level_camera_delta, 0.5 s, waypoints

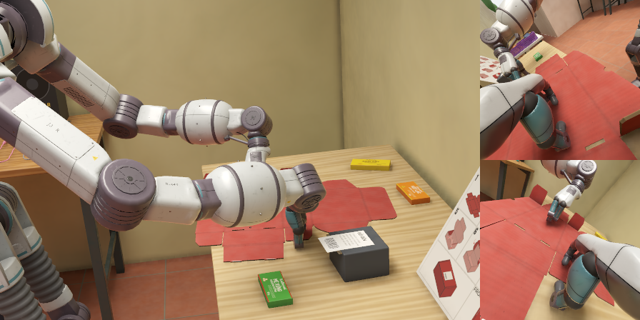R 84 823 1586, 1 99 11, 3 -11 99, 25, tips 24 27 132, 25 90 135, 9 54 93. L -23 821 1820, 0 100 -2, 1 2 100, 26, tips 24 -26 133, 25 -90 135, 8 -54 93. Base. Camera 823, -3 35 94, 100 8 0

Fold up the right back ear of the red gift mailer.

R502500516505500500501t500499501i500500500m500500500 L499512500502500500507t501502501i498489505m499500500
